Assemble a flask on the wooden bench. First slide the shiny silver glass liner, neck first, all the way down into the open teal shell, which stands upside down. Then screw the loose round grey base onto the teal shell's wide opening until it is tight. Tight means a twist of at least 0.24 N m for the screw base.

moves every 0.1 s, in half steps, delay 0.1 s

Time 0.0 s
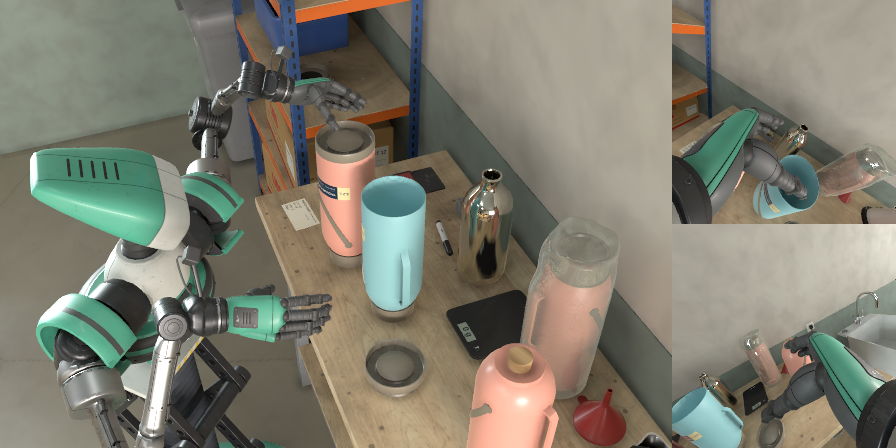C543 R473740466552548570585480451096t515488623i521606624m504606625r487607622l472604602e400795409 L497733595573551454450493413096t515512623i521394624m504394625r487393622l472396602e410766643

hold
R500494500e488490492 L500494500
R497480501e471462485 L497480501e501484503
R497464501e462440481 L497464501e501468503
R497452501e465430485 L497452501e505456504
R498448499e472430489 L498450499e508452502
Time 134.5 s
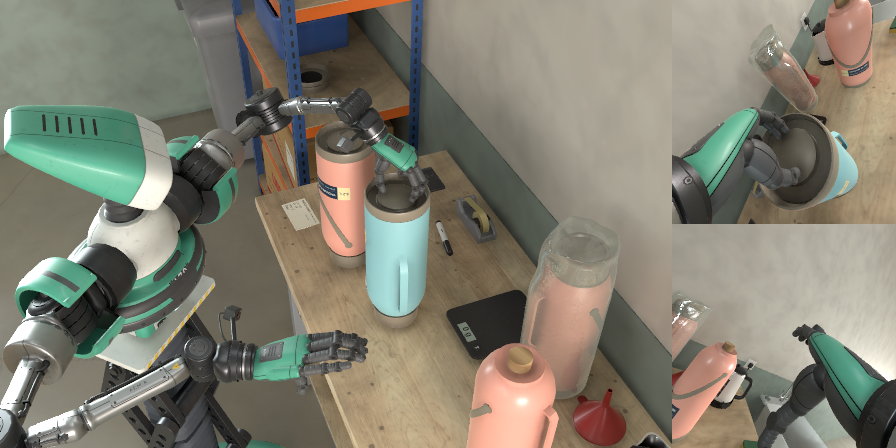C543 R489756437576564495564423495096t515464606i521630607m504630608r487631605l470623586e362746401 L524771571500600500412500547057t514489624i524417625m506418625r490460566l479461559e448759637

L502512507499586502500m501499501
L503512503500582500500t501500500m501499501
L502512501500552500500t502499500
L502512501499520502500t502499501
Lt502498501
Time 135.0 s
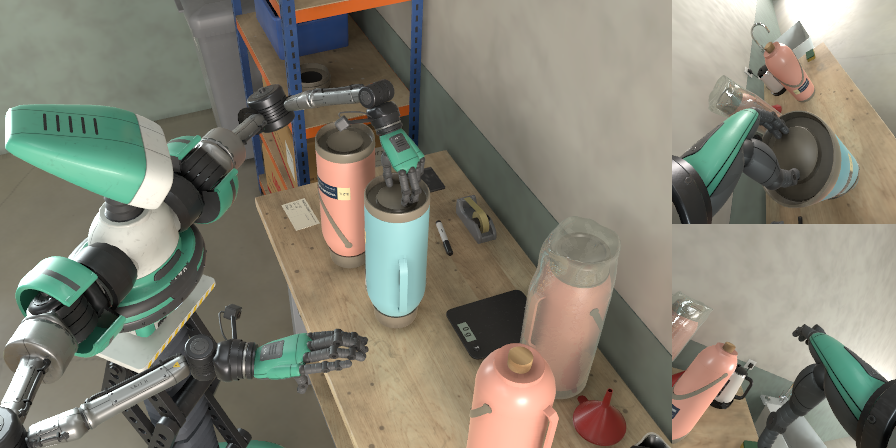C543 R489756437576564495564423495096t515464606i521630607m504630608r487631605l470623586e362746401 L524771572500600499448501586057t514490624i524418625m506418625r490460566l479461559e450756637

Lt502498501m500498501
L501510503
L501500503t503498500m500497501
L499490502500494500500t503498500
L500488500502452501500t501499500
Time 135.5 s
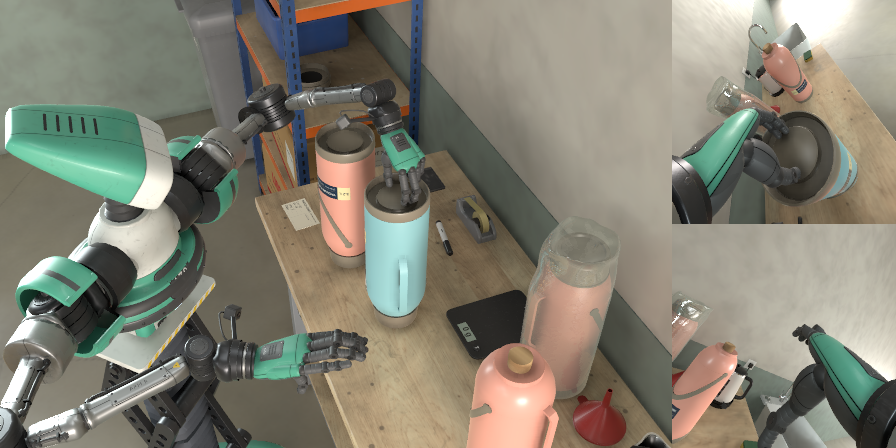C543 R489756438576564495564424495096t515464606i521630607m504630608r487631605l470623586e362746401 L524771572500600500448500586056t516489625i524418625m506417626r490460566l479461559e450755636

L500490500502408501500t499500500m500501500
L498494499501388498500t499501500m500502499
L498496499501384498500
L500498500501384498500
L502500501501384498500
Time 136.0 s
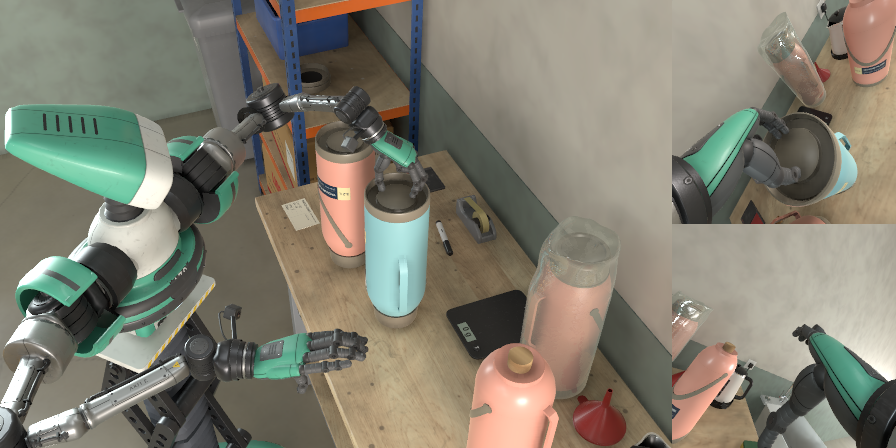C543 R489755438576564495564423495096t515464606i521630607m504630608r487631605l470623586e362746401 L524769572499600500400499503056t515489625i524418625m506418625r490460566l479461559e451753636

L504500499500382500500e551426458
L503498499502384501500
L501496503503394499500
L498504499502406501500e540432441
L498508499501426503500e525436449
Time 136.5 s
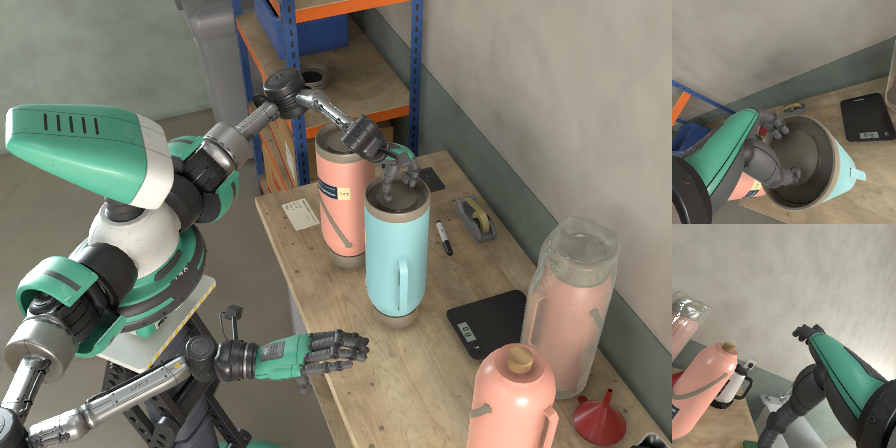C543 R490756437576564495564424495096t515464606i521630607m504630608r487631605l470623586e362746401 L524770572500600499444499417056t515489625i524418625m506418625r490460566l479461559e464735622

L499516502502462501500e510466474
L499524502502510501500e496504507
L499520502499560502500
L499520502499572502500t499500500
L501520503502544501500
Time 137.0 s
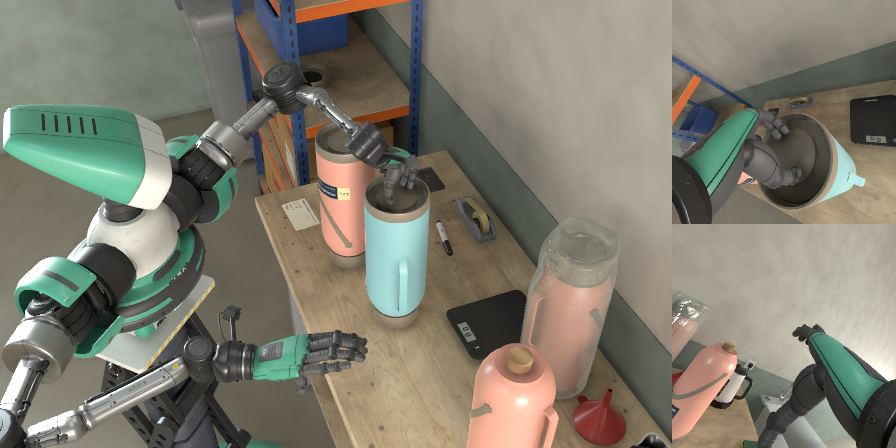C543 R489756437576564495564423495096t515464606i521630607m504630608r487631605l470623586e362746401 L524771572501600499432500427056t517489624i524418625m506418624r490460566l479461559e462736625

Lt497500500
Lt496500500m500499501
R504500499
Li499499501
L501520504501504503500t497499500m501499502
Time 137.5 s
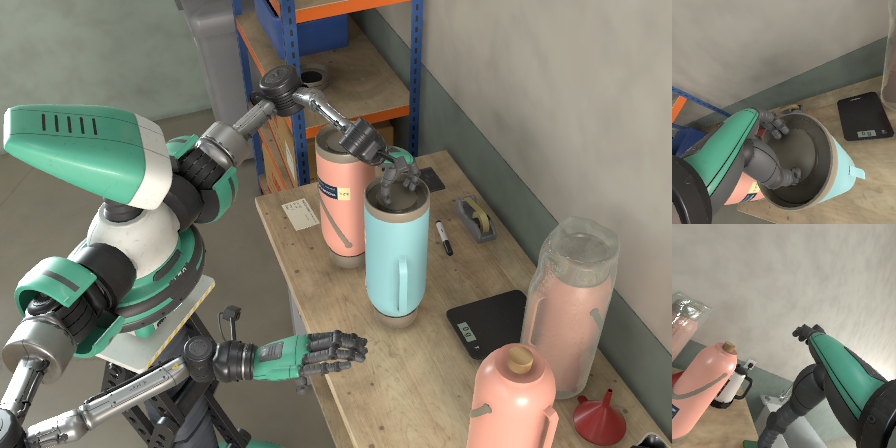C543 R489756437576564495564423495096t515464606i521630607m504630608r487631605l470623586e362746401 L524771572501600499428500431056t516489624i524418625m506418625r490460566l479461559e461737626

L501518504501534503500
L499518502501570503500
L501518504501560503500
L500518506499526502500t497500500
hold
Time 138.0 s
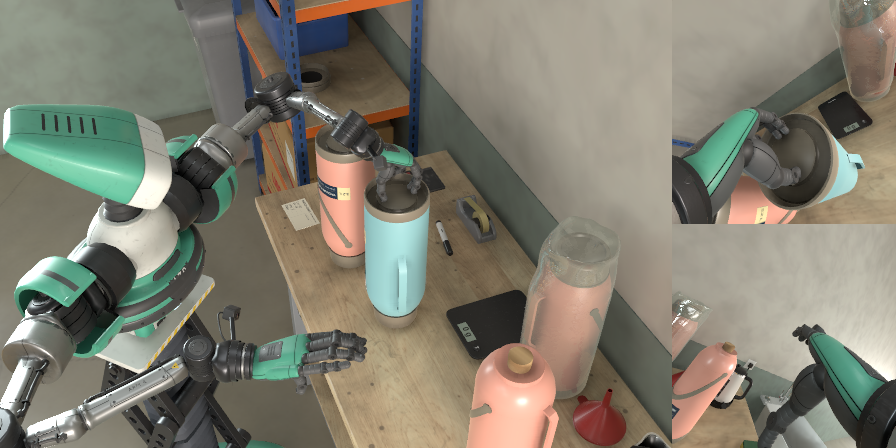C543 R489755437576564495564423495096t515464606i521630607m504630608r487631605l470623586e362746401 L524771572501600500408501460056t516489624i523418626m506418625r490460566l479461559e456746632

Lm500498501
L503518503501502503500t496499500
L503518503501508503500i500499499
L503520503501528503500
L503520505499540502500
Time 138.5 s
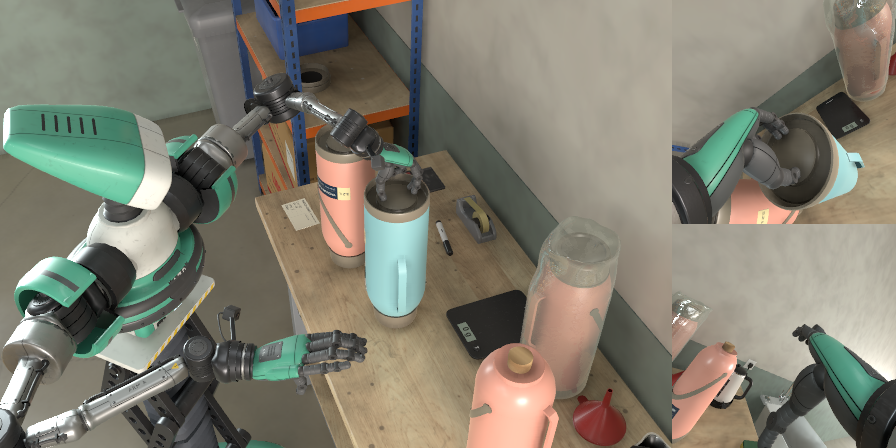C543 R489756437576564495564423495096t515464606i521630607m504630608r487631605l470623586e362746401 L524771572501600500407501464056t515489624i523417625m506418625r490460566l479461559e456746632

L501520504499526502500i501500500m501497501
hold
L503520503502504501500m501496501
Li500501500
hold
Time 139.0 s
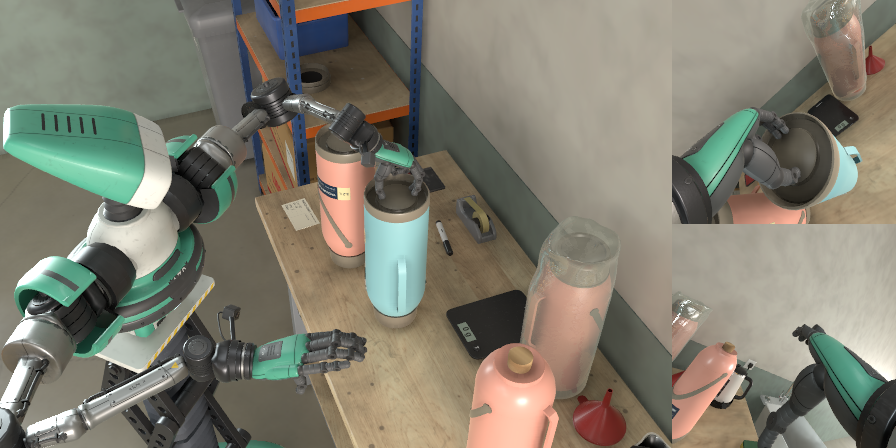C543 R489756437576564495564423495096t515464606i521630607m504630608r487631605l470623586e362746401 L524771572501600500402501478057t514489624i524417625m506417625r490460566l479461559e454750634

Lt497499501m501498501
R505500504
hold
Lt498499500
hold
L503522503502508501500m500499501
L503522503502528501500
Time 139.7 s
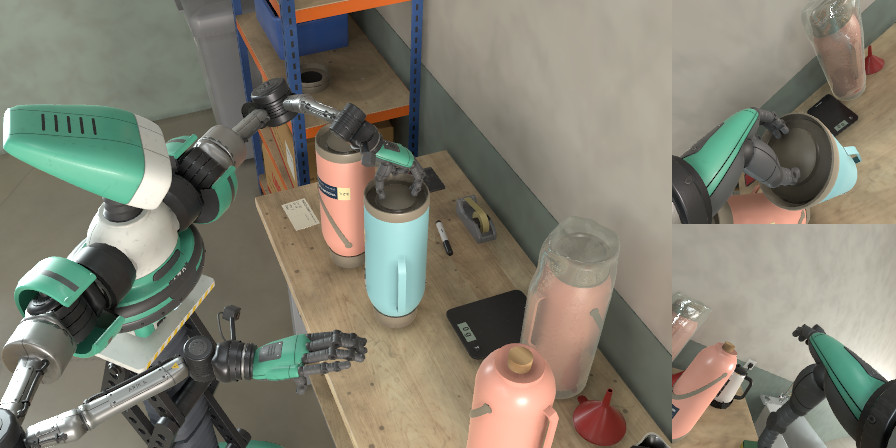C543 R489756437576564495564423495096t515464606i521630607m504630608r487631605l470623586e362746401 L524771572500600500402500480057t515489625i524418625m506417625r490460566l479461559e454750634

L503522503500542500500
L501522504500530500500
hold
L503522503
L504522501502504501500m501499501
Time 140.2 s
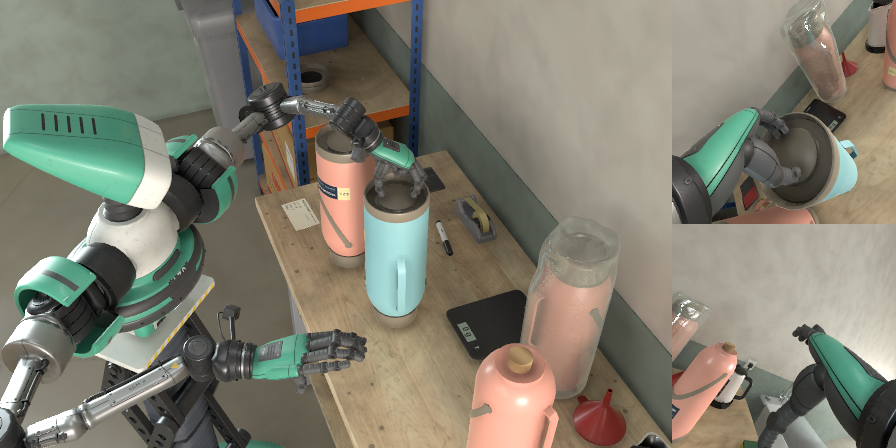C543 R489755437576564495564423495096t515464606i521630607m504630608r487631605l470623586e362746401 L524771572500600499400500498056t516489625i524418625m506417625r490460566l479461559e451754636

hold
Lt496499499
hold
hold
L503520505
hold
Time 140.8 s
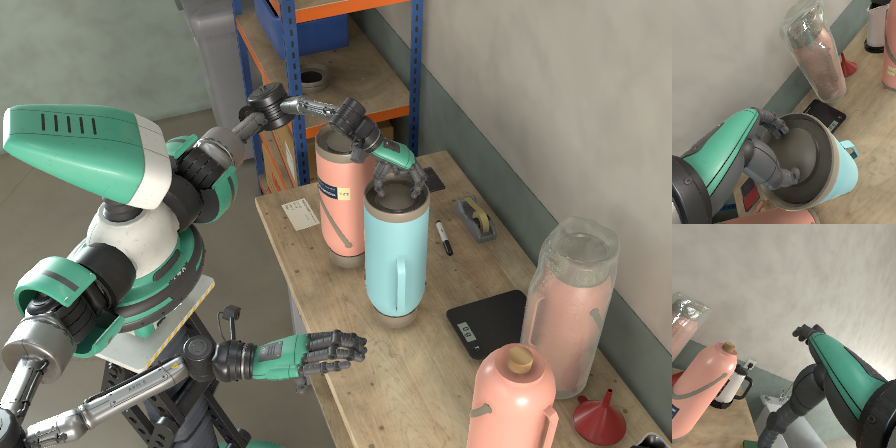C543 R489755437576564495564423495096t515464606i521630607m504630608r487631605l470623586e362746401 L524771572501600500400501499057t514489624i524418625m507418625r490460566l479461559e451754636

L503520503499508502500
L503520503499528502500
L503520505501542503500
L503520505502530501500t497498500
L501520503t497499501
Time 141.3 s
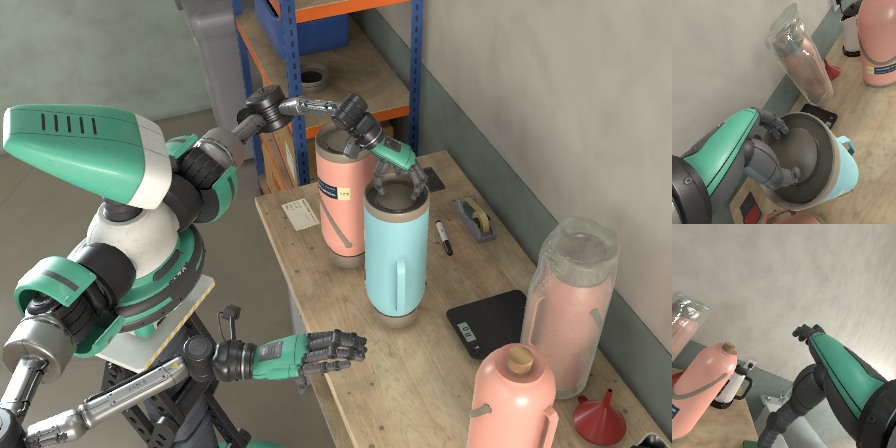C543 R489755437576564495564423495096t515464606i521630607m504630608r487631605l470623586e362746401 L524771572501600500402501518056t515489624i524418625m506418625r490460566l479461559e450756637

hold
hold
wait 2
Lt499500500
hold
L503522503500510500500t500500501
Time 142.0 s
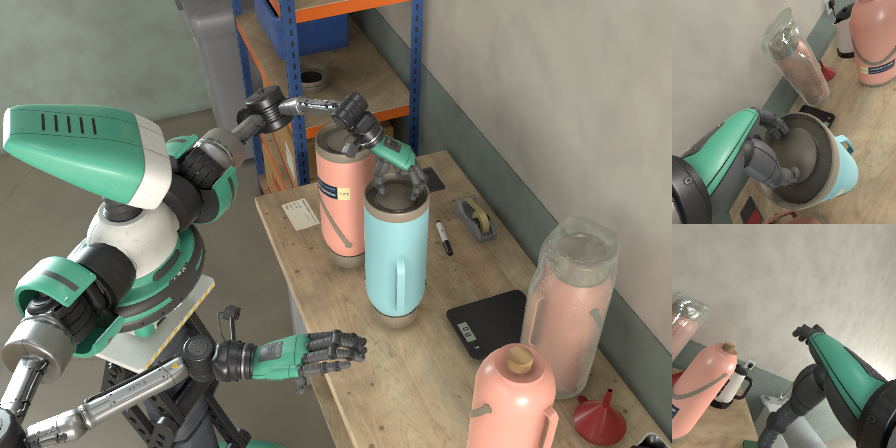C543 R489755437576564495564423495096t515464606i521630607m504630608r487631605l470623586e362746401 L524771572500600500402500520056t514488624i524418625m507418625r490460566l479461559e450757637

L503522503499532502500m500498501
L503522503499542502500
L504522506500526500500t498500500
L504522506501510498500
Lt496501499
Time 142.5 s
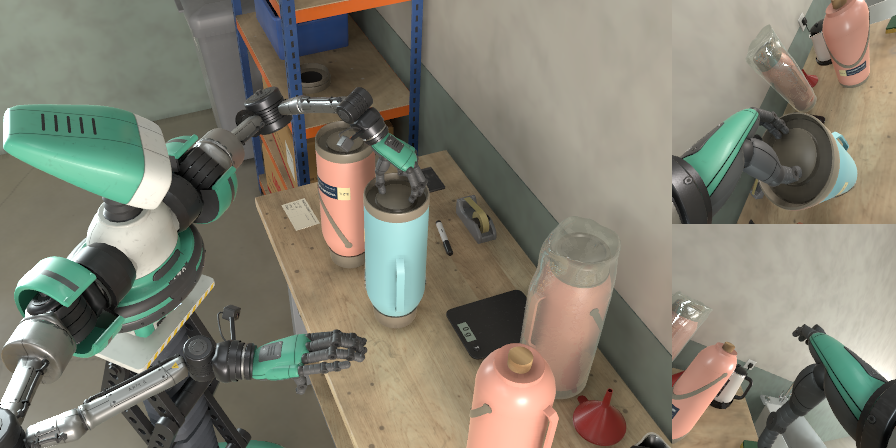C543 R489755437576564495564423495096t515464606i521630607m504630608r487631605l470623586e362746401 L524771572500600500408500540056t517488625i524418625m506418625r490460566l479461559e449758637

hold
hold
Lt495500499
hold
hold
L503520505501518503500t495499500
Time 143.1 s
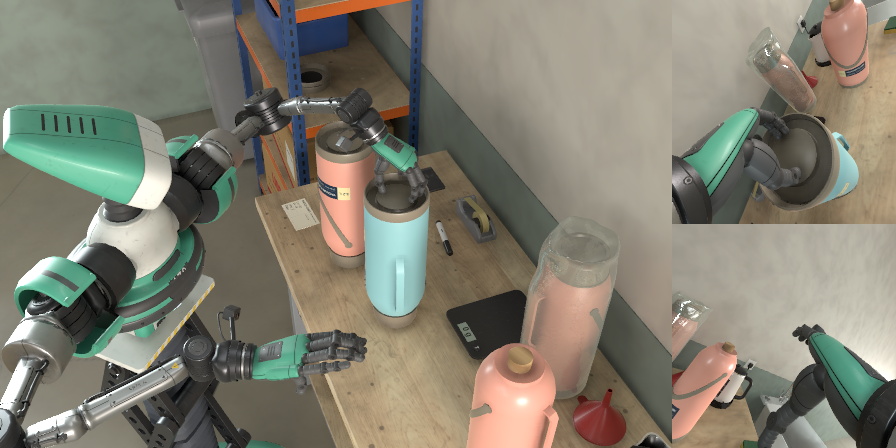C543 R489755437576564495564423495096t515464606i521630607m504630608r487631605l470623586e362746401 L524771572501600500408501540057t515490624i524418625m506418625r490460566l479461559e448759637

L503520505501540503500
L503518505499538502500t496499501m501497501
hold
hold
Lm501498501
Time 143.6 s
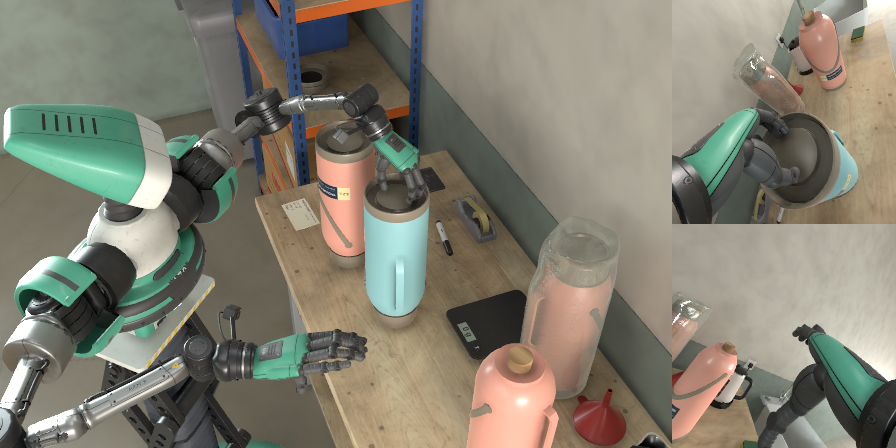C543 R489755437576564495564423495096t515464606i521630607m504630608r487631605l470623586e362746401 L524771572500600500418500558056t514488624i524418625m506417625r490460566l479461559e448759637

hold
Lt498500500m501499501
hold
Lt499500500
L503520503500504500500
L503520503500520500500t499500500m500500501
L503520503502540501500t499500500
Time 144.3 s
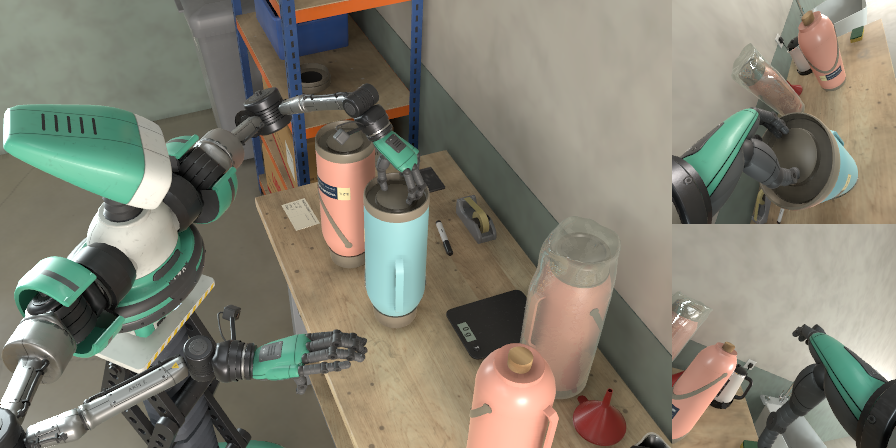C543 R489755437576564495564423495096t515464606i521630607m504630608r487631605l470623586e362746401 L524771572500600500420500560057t514489624i524418625m507417625r490460566l479461559e448758637

L504520506500536500500t499500500
L504520506500518500500
Lt497499500
hold
Lt496499500
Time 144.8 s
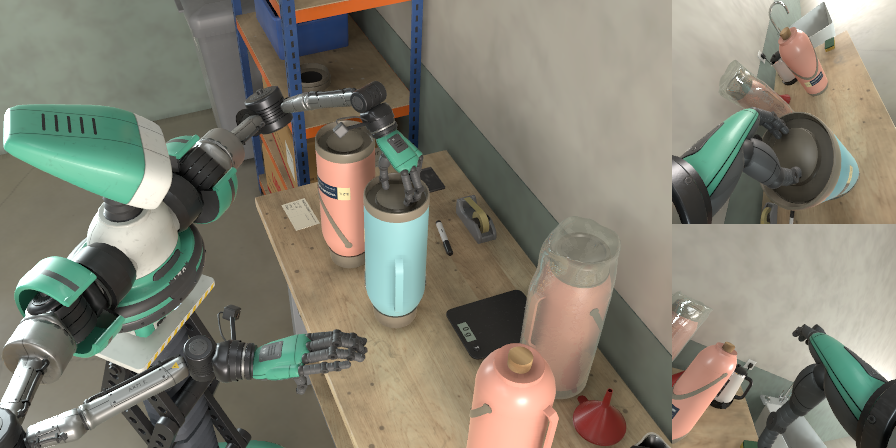C543 R489755437576564495564423495096t515464606i521630607m504630608r487631605l470623586e362746401 L524771572501600500432500574056t517489624i524418625m506418625r490460566l479461559e449758637

L503520505499520502500
L503522505499542502500t495499500
L503520503500538500500
Lm501497502
L505520504500506500500t494499500
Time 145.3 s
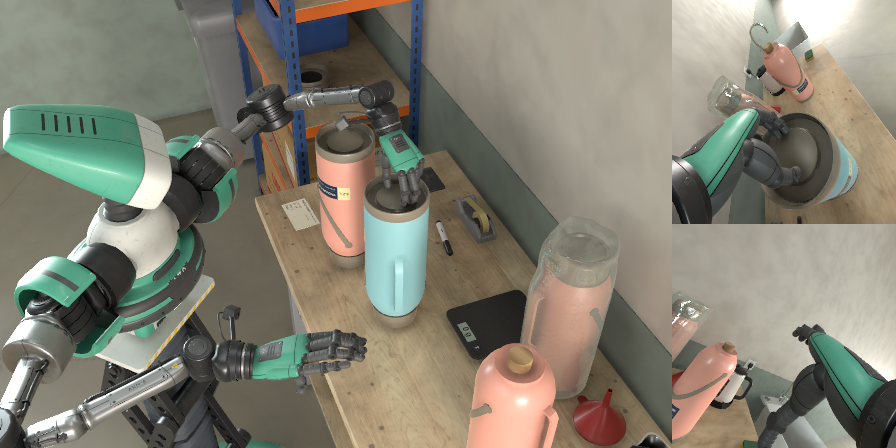C543 R489755437576564495564423495096t515464606i521630607m504630608r487631605l470623586e362746401 L524772572500600500449500586056t515489624i524418625m506418625r490460566l479461559e450756636

hold
hold
L504524506500512500500t497499500
L506530506501524503500t498499500m501496501
L506532506501522503500t498499500
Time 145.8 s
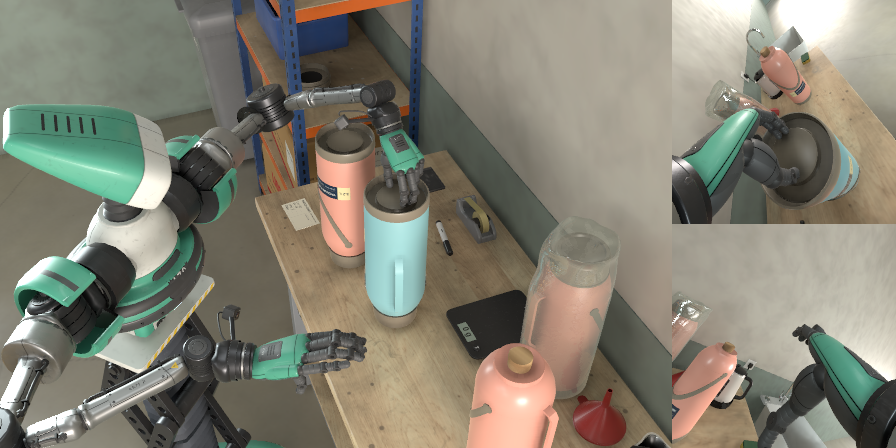C543 R489755437576564495564423495096t515464606i521630607m504630608r487631605l470623586e362746401 L524772572501600500456500590056t514489624i524418625m506418625r490460566l479461559e451755636

Lt498499500
Lt498499500
L506530506499504502500
Lt499499500
hold
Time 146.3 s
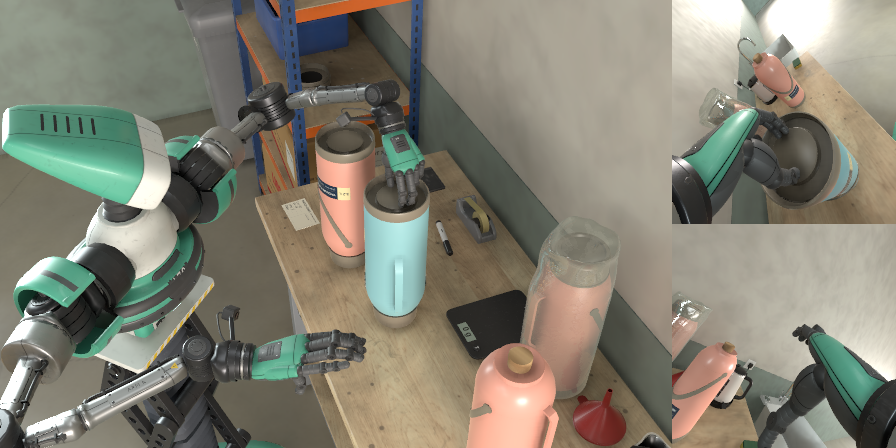C543 R489755437576564495564423495096t515464606i521630607m504630608r487631605l470623586e362746401 L524772572501600500460500592057t514489624i524418625m507417625r490460566l479461559e451754636

Lt499499501
Li500500501m500498502
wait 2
Lt499498500
L506532506499506502500
L506532506501518503500t500498500i500499499
L506532506502524501500m500498501
hold
